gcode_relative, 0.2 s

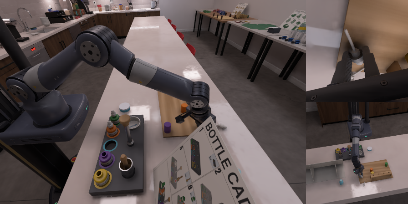R 747 -99 28, 29 18 -94, -52 86 0, 21. Base. Camera 527 -490 508, 2 77 -63, 100 -6 -4

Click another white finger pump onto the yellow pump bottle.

G91 G1 X-25.1 Y18.3 Z0.2 A-0.2 B0.4 C4.8 S1.0
